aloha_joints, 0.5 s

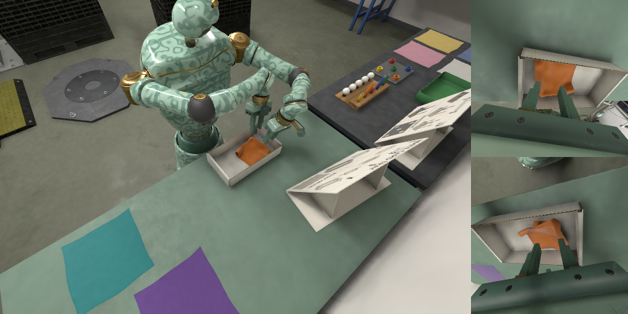R joints 114 -15 -95 86 134 -123 142, 416 104 113, 20 -24 -95, 1 97 -25, 35. L joints 87 30 -63 96 141 -129 -71, 499 106 113, -21 -23 -95, -1 -97 24, 35. Torso joints 215. Base. Camera 869 -365 818, -45 35 -82, 61 79 0
[1.519, 0.531, -1.101, 1.678, 2.455, -2.250, -1.232, 0.32, 1.988, -0.262, -1.661, 1.504, 2.334, -2.145, 2.471, 0.32, 0.215, 0.000, 0.000, 0.000]

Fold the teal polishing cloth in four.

[1.730, 0.390, -1.245, 1.578, 2.509, -2.328, -1.084, 0.41, 2.002, -0.061, -1.534, 1.713, 2.363, -2.086, 2.479, 0.41, 0.215, 0.000, 0.000, 0.000]
